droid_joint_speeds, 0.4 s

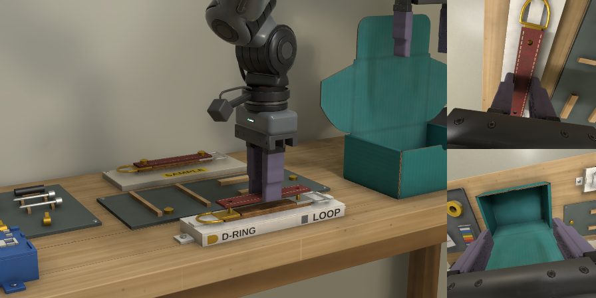R joints -5 7 -52 110 2 -102 50, 253 20 237, 0 0 -100, 0 100 0, 94. L joints -14 45 -28 88 -42 -42 -15, 230 357 48, 0 0 -100, 100 -1 0, 27. Torso joints 756. Base. Camera -568 900 358, 83 -49 -25, -51 -86 0

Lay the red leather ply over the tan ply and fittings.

[0.00, 0.00, 0.00, 0.00, 0.00, 0.00, 0.00, 0.00, 0.02, -0.03, -0.05, -0.07, 0.10, 0.02, -0.09, 1.00, 0.000, 0.000, 0.000, 0.000]
